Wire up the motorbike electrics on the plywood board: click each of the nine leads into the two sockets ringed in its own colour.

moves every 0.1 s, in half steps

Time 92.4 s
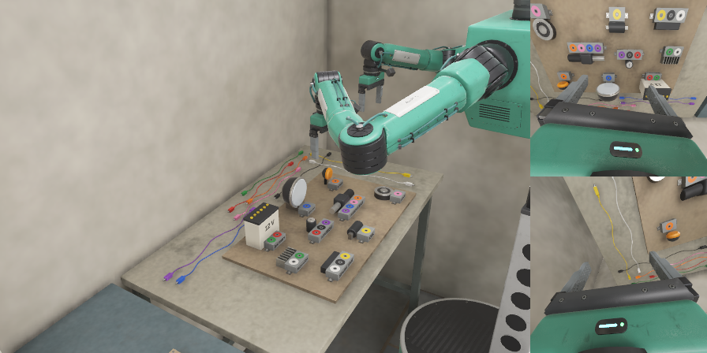C528 R596658679501600500430501429110e681625709 L538655574500600500430500428110e548612482

R503498500 L503498500
hold
L505498503
L506498508501500502500e495502509
L507498515e490496510
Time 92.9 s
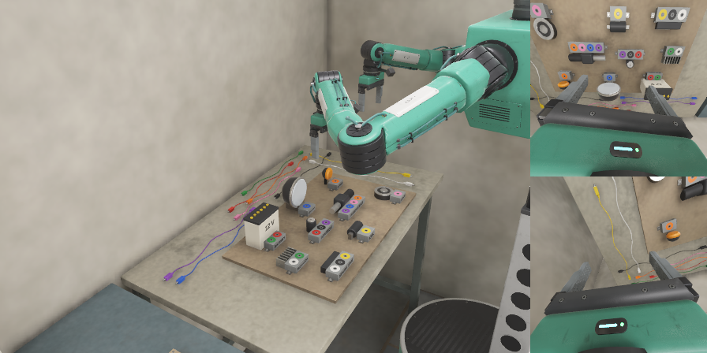C528 R596658679501600500429501429110e681625709 L539655575500600500430500428110e547612483

L506500521504502502500e490496513
L507500525e487494518
L510500528504502502500e485492520
L511500532505502503500e483490524
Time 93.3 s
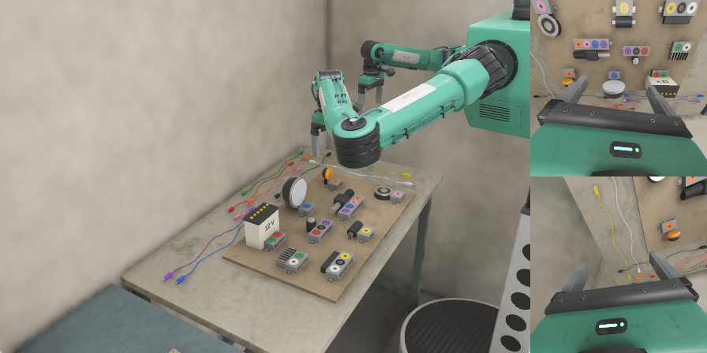C528 R596658679501600500429501429110e680625709 L540656581498600503429501429110e545610486

L510500535505502503500e482486525
L509498534505500503500e482480525
L511498532505500503500e482474522
L509498531505502503500e483476527
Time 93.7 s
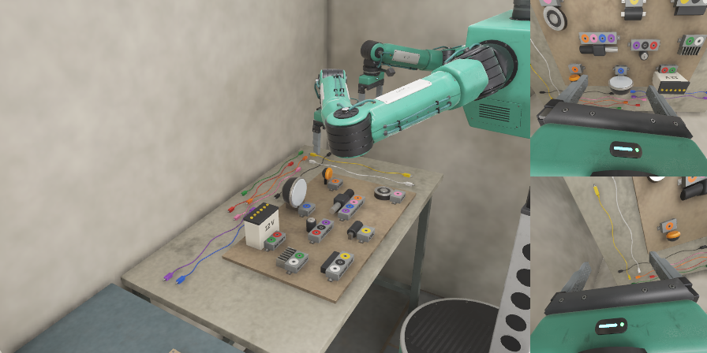C528 R596658679501600500429501429110e680625709 L541656587496600507429502430110e541605491

L508498529505502503500e483472524
L507498528505500503500e484472525
L504496525504500505500e485468522
L502496519502500506500e486466521
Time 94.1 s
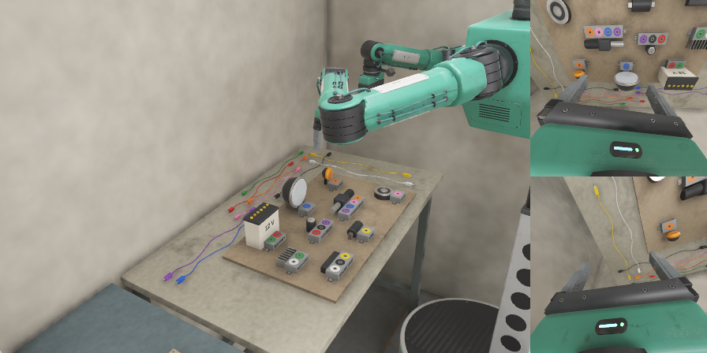C528 R596658679501600500430501429110e680625709 L542656593494599510428502430110e538599495

L500496516502498506500e488464517
L500496513e490466513
L499496508502498503500e493470511
L498496507501498504500e493474511
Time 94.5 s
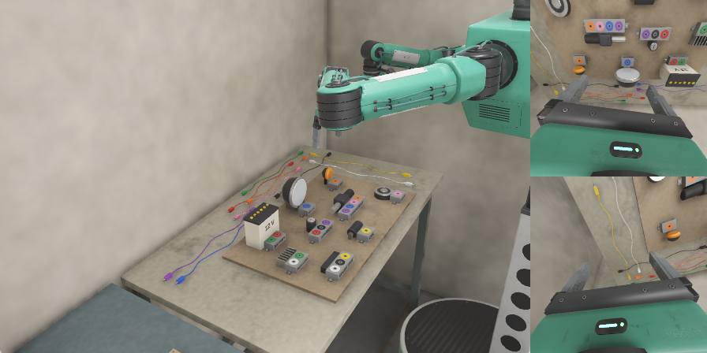C528 R596658679501600500430501429110e680625709 L541656596490599512429501429110e537592498

L498496504501498504500e494478512
L498496501e495482509
L500496500501500502500e497488505
L501496502501500502500e497494505
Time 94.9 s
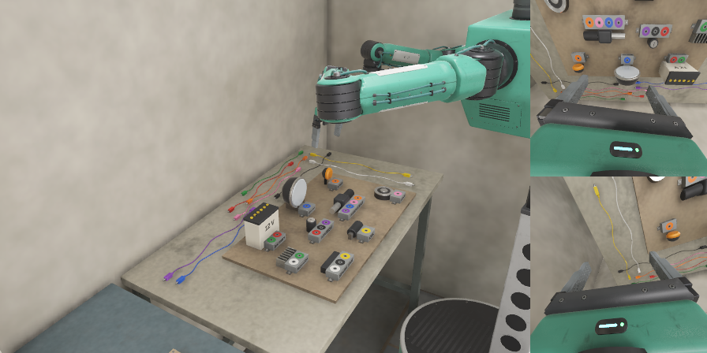C528 R596658679501600500430501429110e680625709 L540655597488599512430500429110e536588498

Le498498507
hold
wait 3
L504496499
L506496498
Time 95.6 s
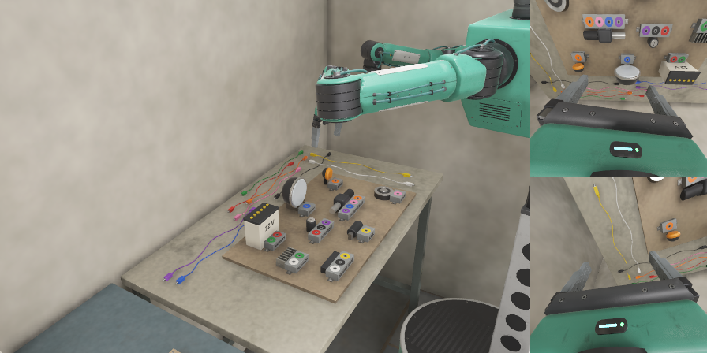C528 R596658679501600500429501429110e681625709 L540655597488599512430500429110e536587499

hold
hold
hold
B502504499
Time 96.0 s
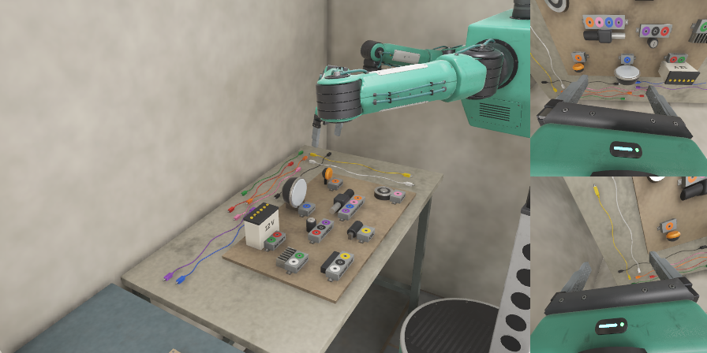C528 R596658679501600500429501429110e681625709 L540655596488598512430500429110e536587498

B506514496
B511527492
L495502497 B516539489
B520548487
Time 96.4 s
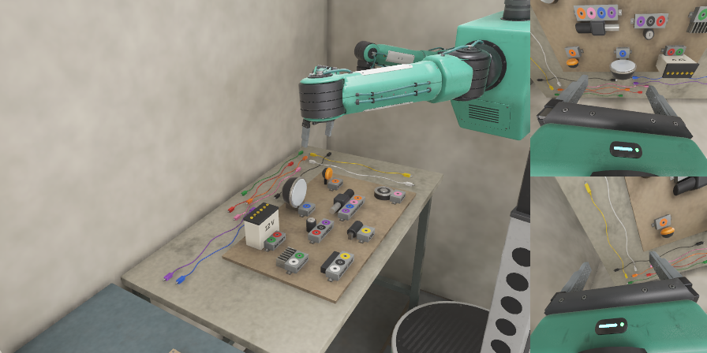C528 R587658677501600500428500431110e673625704 L529655595488598512428500431110e525587497

B523554485
B523556484
B522553485
B520548486
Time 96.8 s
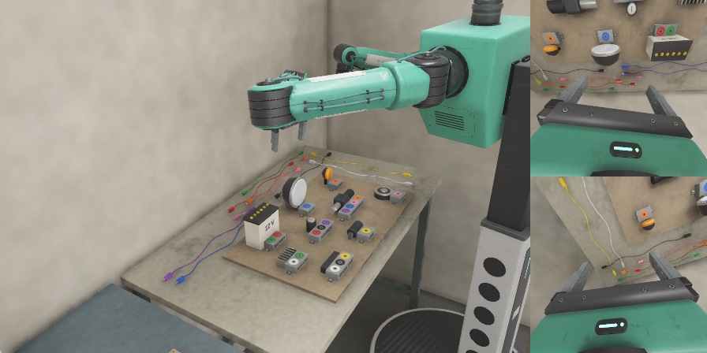C528 R569658671501600500425501434110e656625695 L508655592489599513425501434110e498587495

B517540488
B512529492
B507516496
hold
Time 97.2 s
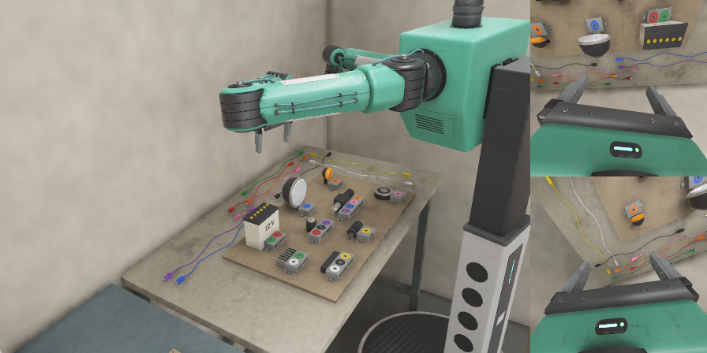C528 R558658669501600500423501436110e647625691 L496656592489599513424501436110e483587495

hold
hold
hold
hold
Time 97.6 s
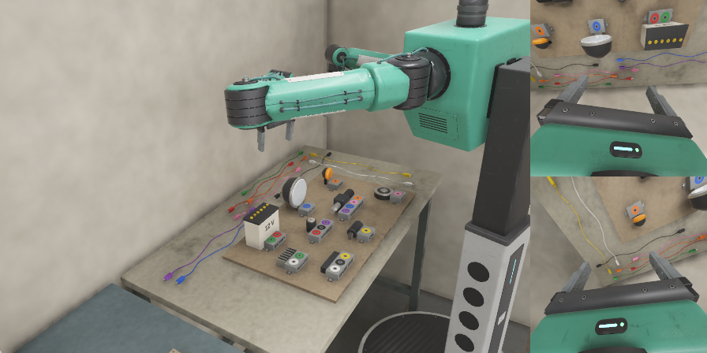C528 R560658669501600500423500436110e647625691 L498655592489598513423500436110e484587495

R498500497
R503506500e500506500 L503504500e499508506
R507516502e500520500 L508514501e499520506
R507530502e499534498 L508528501e499534506
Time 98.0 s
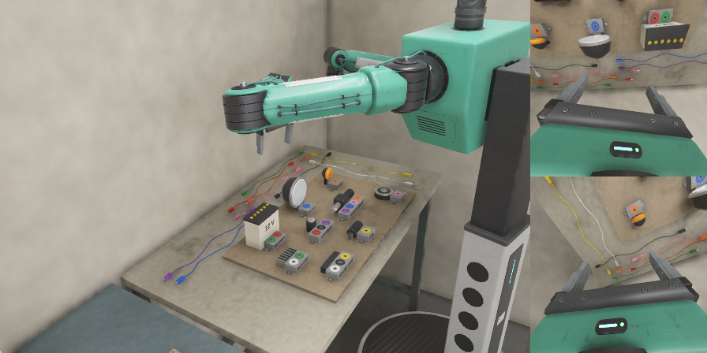C528 R559660669501600500423501436110e647626691 L497657592489599513424500436110e483589495

R504542499e499540498 L503542500e499540506
R502550499e499542498 L500550500e499542506
R502546499e499542498 L502544499e499542506
R503538500e499540498 L504538499e498540504
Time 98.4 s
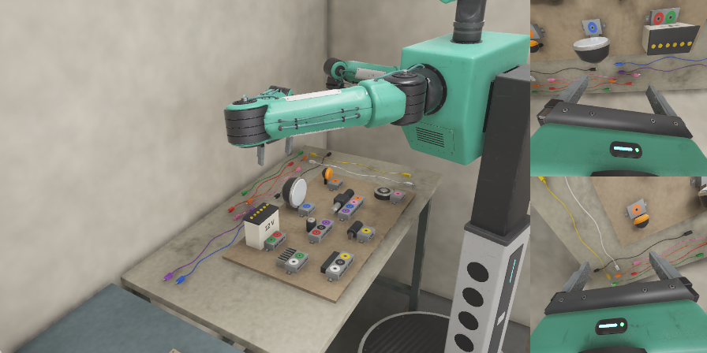C528 R559671669501600500423501436110e647635690 L497668592489599513424500436110e483598495

R504534499e497538500 L504534499e498538504
R504536499e497540500 L504536499e498540504
R503538500e497540500 L503536500e498542504
R503538500e497540500 L503538500e498542504
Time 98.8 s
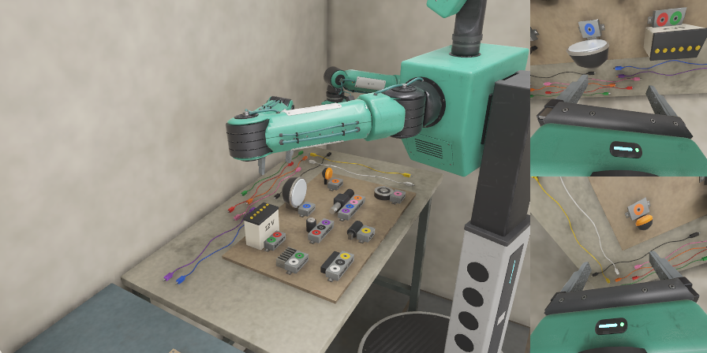C528 R559679669501600500423501436110e647644690 L497676592489598513424500436110e483607495

R502540499e497542500 L503540500e498542504
R503540498e497542500 L503540500e498544504
R504540499e497542500 L503540500e498544504
R503540500e499544498 L504540499e498544504
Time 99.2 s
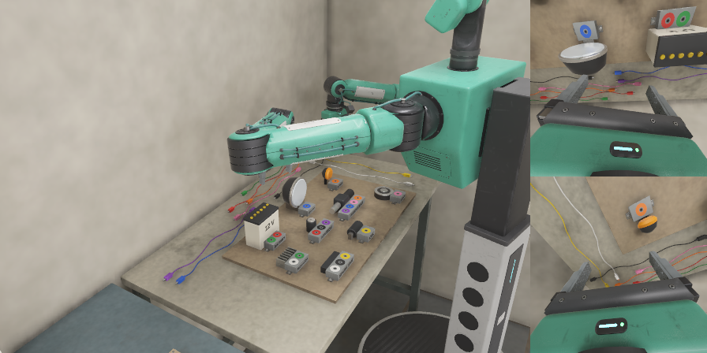C528 R560688669501600500423501436110e647653691 L497686592489599513424500436110e483616495

R503536500e497540500 L504536499e500540503
R503528500e496536501 L502526499e500536503
R503512500 L502510499e498522504
L503500500
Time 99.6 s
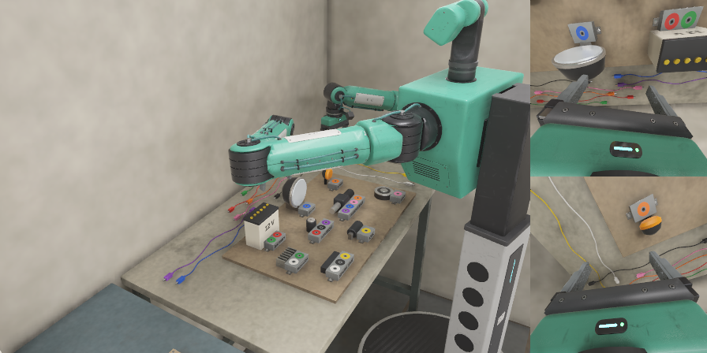C528 R559693669501600500423501436110e647660691 L497690592489599513424500436110e483623495

hold
R504500499
hold
hold
L496498501499506498500
